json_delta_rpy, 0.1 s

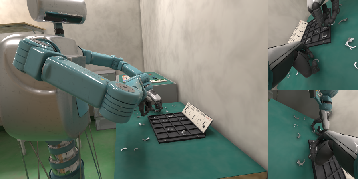R 448 11 35, 0 0 -100, 64 77 0, 0, tips 18 39 107, 20 51 108, 7 44 64. L 525 134 1, -1 0 -100, -62 78 1, 6, tips 18 -32 106, 18 -62 108, 6 -44 74. Base. Camera 338 -770 372, 7 97 -23, 99 -9 -8

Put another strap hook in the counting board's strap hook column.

{"right": {"position": {"x": 16.8, "y": -11.9, "z": -0.2}, "rotation": {"roll": -0.1, "pitch": 0.0, "yaw": 2.0}, "grip": 0.01}, "left": {"position": {"x": 0.0, "y": -0.2, "z": -1.6}}}
